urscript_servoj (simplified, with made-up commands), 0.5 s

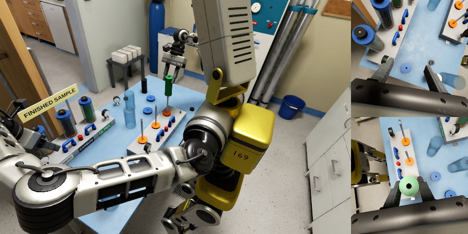R joints 105 71 -84 117 -57 85 -41, 356 -206 266, -1 47 -88, 100 2 0, 38. L joints 119 58 -122 71 -47 80 -73, 511 341 224, 8 -46 -88, -98 -17 0, 72. Torso joints 440. Base. Camera -17 498 717, 31 -69 -66, -88 -47 8
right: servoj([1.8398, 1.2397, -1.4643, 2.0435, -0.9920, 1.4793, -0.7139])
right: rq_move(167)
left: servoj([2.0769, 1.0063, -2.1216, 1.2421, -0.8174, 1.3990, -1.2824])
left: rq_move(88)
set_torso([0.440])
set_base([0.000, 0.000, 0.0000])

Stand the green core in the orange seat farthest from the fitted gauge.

right: servoj([1.6979, 1.2839, -1.5215, 2.1105, -1.1111, 1.3404, -0.7722])
right: rq_move(183)
set_base([0.000, 0.000, -0.0001])
